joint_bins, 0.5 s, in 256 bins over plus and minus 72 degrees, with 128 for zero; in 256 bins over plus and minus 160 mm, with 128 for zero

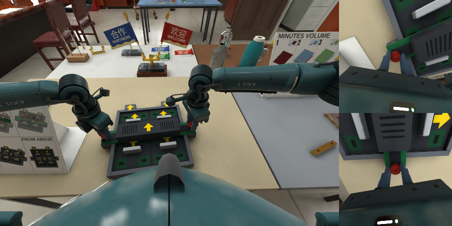R joints 89 30 -100 106 -94 80 -32, 418 -88 56, 0 0 -100, 95 31 0, 27. L joints 91 61 -103 122 -97 79 33, 373 240 55, 0 0 -100, -49 -87 0, 26. Torso joints 331. Base. Head 0 49. Camera 107 0 476, 66 0 -75, 0 -100 0

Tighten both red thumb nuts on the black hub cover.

125 128 131 128 125 130 230 0 129 128 126 128 128 127 26 0 129 128 128 128 128 128
